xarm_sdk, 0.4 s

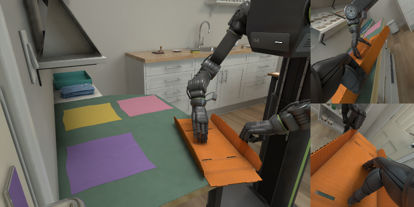R 401 35 15, 0 -1 -100, 27 96 -1, 81, tips 13 -10 103, 18 89 104, 3 90 105, -10 90 102, -24 88 86. L 297 171 36, 20 -17 -97, -72 64 -26, 0, tips 18 -37 67, 15 -38 104, 5 -36 62, -8 -33 56, -19 -33 51. Base. Camera 768 672 435, -24 -90 -37, -97 26 -1
right.set_servo_cartesian([401.1, 35.4, 15.2, -179.2, 0.0, 164.1])
right.set_gripper_position(850)
right.move_thumb(12.7, -10.2, 103.4)
right.move_index(17.6, 89.3, 104.1)
right.move_middle(3.4, 89.7, 105.1)
right.move_ring(-10.5, 89.8, 102.1)
right.move_little(-23.7, 87.8, 85.8)
left.set_servo_cartesian([297.0, 170.9, 36.3, -164.9, 0.1, -131.4])
left.set_gripper_position(0)
left.move_thumb(17.8, -37.0, 67.4)
left.move_index(15.1, -38.4, 104.0)
left.move_middle(4.9, -36.2, 62.5)
left.move_ring(-8.3, -33.3, 55.5)
left.move_little(-18.6, -32.6, 50.6)
base.move(0.0, 0.0, 0.0)

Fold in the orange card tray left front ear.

right.set_servo_cartesian([399.1, 33.3, 6.3, -177.0, -0.5, 164.5])
right.set_gripper_position(762)
right.move_thumb(12.4, -9.7, 103.6)
right.move_index(17.3, 89.4, 104.1)
right.move_middle(5.5, 80.8, 108.0)
right.move_ring(-10.5, 90.0, 101.9)
right.move_little(-23.3, 87.4, 86.0)
left.set_servo_cartesian([299.0, 197.2, 36.3, -164.9, 0.0, -131.9])
left.move_thumb(17.8, -37.3, 67.4)
left.move_index(14.1, -39.4, 105.0)
left.move_middle(4.9, -36.2, 62.4)
left.move_ring(-8.3, -33.3, 55.4)
left.move_little(-19.1, -32.7, 50.8)
base.move(-0.1, 0.1, 0.0)
